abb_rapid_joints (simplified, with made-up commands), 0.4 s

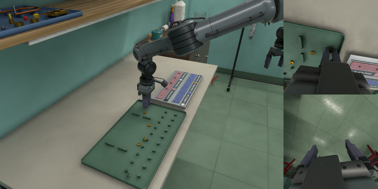R joints 17 1 3 84 -1 -101 -2, 527 -268 76, 0 0 -100, 0 -100 0, 94. L joints 22 66 -41 64 -65 -13 124, 370 610 20, 0 0 -100, 77 -64 0, 14. Torso joints 510. Base. Camera -502 835 627, 83 -19 -52, -23 -97 -1
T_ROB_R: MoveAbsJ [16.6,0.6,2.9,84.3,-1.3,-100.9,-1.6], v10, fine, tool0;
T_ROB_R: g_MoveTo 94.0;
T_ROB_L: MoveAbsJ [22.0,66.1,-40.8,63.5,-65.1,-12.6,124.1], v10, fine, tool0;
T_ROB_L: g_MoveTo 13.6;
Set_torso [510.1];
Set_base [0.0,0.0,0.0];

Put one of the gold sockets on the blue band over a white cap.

T_ROB_R: MoveAbsJ [16.7,0.7,3.0,84.3,-1.4,-100.9,-1.7], v10, fine, tool0;
T_ROB_L: MoveAbsJ [22.8,67.9,-39.2,69.6,-69.1,-14.1,129.2], v100, fine, tool0;
T_ROB_L: g_MoveTo 7.7;
